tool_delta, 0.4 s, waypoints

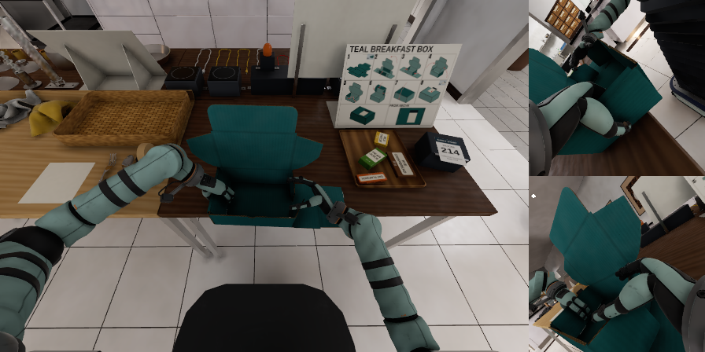R 78 482 274, -100 4 -1, -1 -9 100, 73, tips 16 -3 105, 18 82 106, 5 83 105. L -138 540 283, 0 100 0, -100 0 4, 29, tips 13 -20 104, 18 -61 105, 4 -62 105. Base. Head 0 47. Camera 1350, 0 82 57, 100 0 0

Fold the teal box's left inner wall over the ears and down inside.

R499500500500500500491t497507501i500495501m498498500 L499504501500500500485t501491498i499509498m500506499
